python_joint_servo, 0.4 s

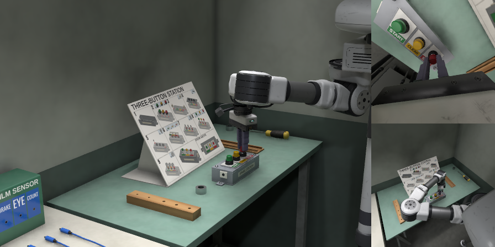R joints -67 101 94 132 84 79 -123, 595 7 88, -1 -1 -100, 86 -51 -1, 18. Torso joints 628. Camera -208 1552 675, 54 -80 -28, -83 -56 -1
arm.servo_j([-1.168, 1.767, 1.649, 2.301, 1.461, 1.380, -2.154])
arm.gripper.move(0.018)
torso.move(0.628)

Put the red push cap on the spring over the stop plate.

arm.servo_j([-1.165, 1.764, 1.658, 2.300, 1.468, 1.376, -2.156])
arm.gripper.move(0.014)
